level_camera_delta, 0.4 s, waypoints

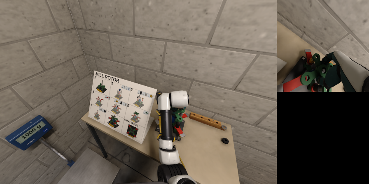R 227 533 435, 3 100 -3, 50 1 87, 41, tips 15 20 124, 23 75 126, 7 75 125, -11 43 56, -22 42 51. Base. Camera 696, 0 65 76, 100 0 0

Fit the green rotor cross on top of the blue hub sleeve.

R500517500500500500485t502530491i500486497m498484494r500500500l500500500 B500500500
